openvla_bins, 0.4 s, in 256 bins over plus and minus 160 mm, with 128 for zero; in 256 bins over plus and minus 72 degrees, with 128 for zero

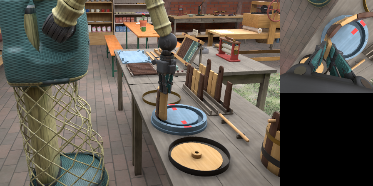R 124 -19 1303, -1 93 36, 84 -18 51, 13. Base. Camera 666, 1 -93 -36

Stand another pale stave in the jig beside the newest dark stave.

126 138 135 128 128 128 0 128 128 128
